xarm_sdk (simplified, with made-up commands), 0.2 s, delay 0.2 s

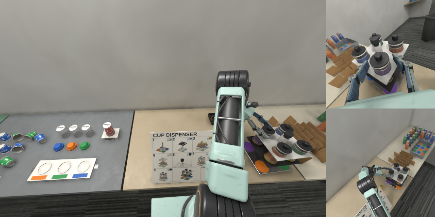R 387 -466 202, -62 -66 -42, -72 69 -1, 82. Base. Camera 2 130 773, 72 -4 -69, -6 -100 0
arm.set_servo_cartesian([387.4, -466.1, 202.2, -178.5, -65.0, -135.3])
arm.set_gripper_position(504)
base.move(0.0, 0.0, 0.0)

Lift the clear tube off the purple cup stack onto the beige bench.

arm.set_servo_cartesian([389.1, -466.1, 198.3, -178.5, -65.0, -134.8])
arm.set_gripper_position(325)
base.move(0.0, -0.1, 0.0)
